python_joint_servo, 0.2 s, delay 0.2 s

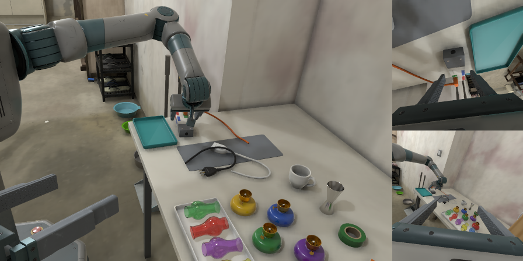R joints 48 36 -17 108 -69 70 -46, 591 -107 306, 10 98 -16, 97 -6 24, 128. L joints 107 75 -125 117 -101 114 -8, 356 592 47, -44 52 -73, -77 -64 0, 78. Torso joints 551. Camera 901 -348 648, -40 76 -52, 86 50 8
right.servo_j([0.834, 0.620, -0.289, 1.893, -1.211, 1.228, -0.798])
right.gripper.move(0.128)
left.servo_j([1.861, 1.306, -2.175, 2.049, -1.758, 1.989, -0.144])
left.gripper.move(0.078)
torso.move(0.551)

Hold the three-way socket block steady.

left.servo_j([1.822, 1.347, -2.192, 2.047, -1.821, 1.937, -0.166])
